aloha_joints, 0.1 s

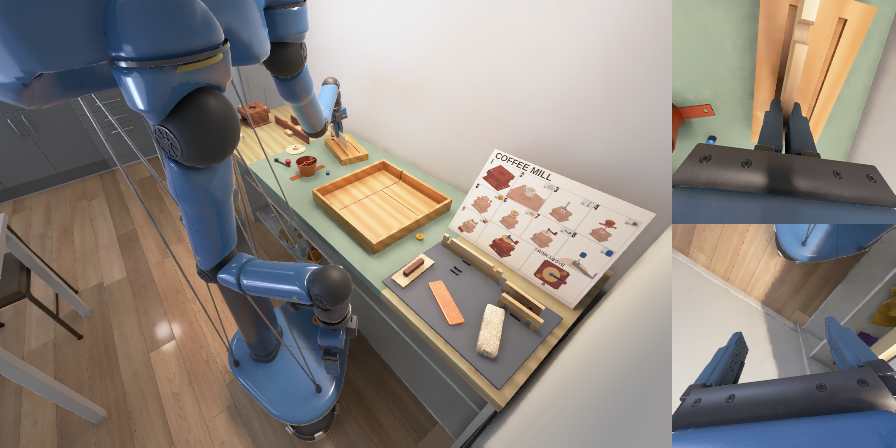R joints 19 -23 136 0 -114 -19, 269 -282 101, 0 0 -100, 0 100 0, 94. L joints 88 33 70 7 -101 -146, 123 766 109, 12 3 -99, 85 51 12, 10. Torso joints 736. Base. Camera 344 -592 753, -14 73 -67, 99 15 -4
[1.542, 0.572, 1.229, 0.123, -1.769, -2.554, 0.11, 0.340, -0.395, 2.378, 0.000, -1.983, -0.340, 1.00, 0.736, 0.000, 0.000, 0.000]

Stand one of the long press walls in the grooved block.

[1.543, 0.564, 1.198, 0.122, -1.728, -2.559, 0.00, 0.341, -0.395, 2.378, 0.000, -1.983, -0.341, 1.00, 0.736, 0.000, 0.000, 0.000]
